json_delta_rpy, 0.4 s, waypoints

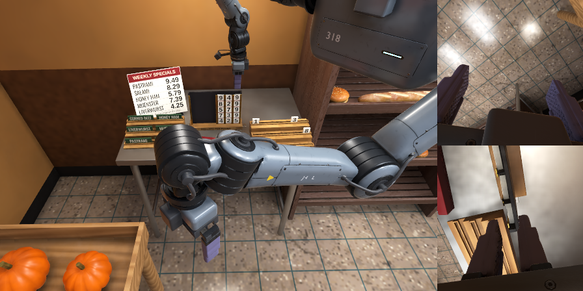R -66 -543 243, 0 0 -100, -64 -76 1, 22. L 568 -3 392, 0 0 -100, 0 -100 0, 94. Base. Camera 696 232 857, -47 -57 -68, -76 65 -2

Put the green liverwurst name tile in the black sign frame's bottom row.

{"right": {"position": {"x": -0.4, "y": 0.1, "z": 24.9}, "rotation": {"roll": 0.6, "pitch": -0.4, "yaw": 0.1}}, "left": {"position": {"x": 0.0, "y": 0.2, "z": 0.0}}, "base": {"forward": 0.0, "left": 0.1, "turn_left": 0.0}}
